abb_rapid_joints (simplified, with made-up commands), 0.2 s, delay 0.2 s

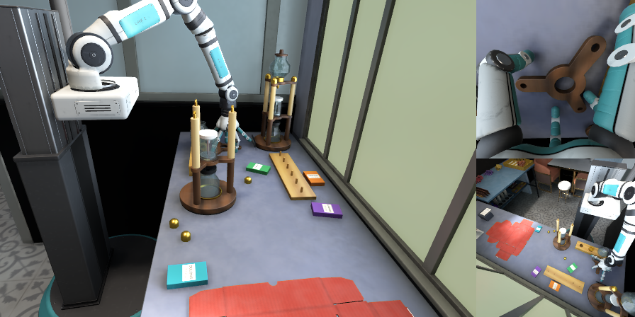R joints -24 54 99 0 26 -95, 541 212 16, 0 0 -100, -48 88 0, 112, tips 0 -64 146, 113 -36 129, 38 52 146, -38 52 147, -113 -37 129. Torso joints 732. Base. Camera 326 -981 531, 20 88 -43, 98 -20 4
MoveAbsJ [-23.7,54.2,99.4,0.0,26.4,-95.2], v10, fine, tool0;
g_MoveTo 112.0;
Set_thumb [0.0,-64.3,146.3];
Set_index [112.7,-36.5,129.1];
Set_middle [37.6,51.6,146.3];
Set_ring [-37.7,51.6,146.8];
Set_little [-112.9,-36.7,129.1];
Set_torso [731.8];
Set_base [0.0,0.0,0.0];

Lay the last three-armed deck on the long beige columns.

MoveAbsJ [-23.5,54.4,99.4,0.0,26.2,-95.4], v10, fine, tool0;
g_MoveTo 101.0;
Set_thumb [0.0,-58.1,146.4];
Set_index [112.8,-36.4,129.0];
Set_middle [33.8,46.6,146.3];
Set_ring [-34.7,47.6,146.8];
Set_little [-112.9,-36.3,129.7];
Set_base [0.0,-0.2,0.0];
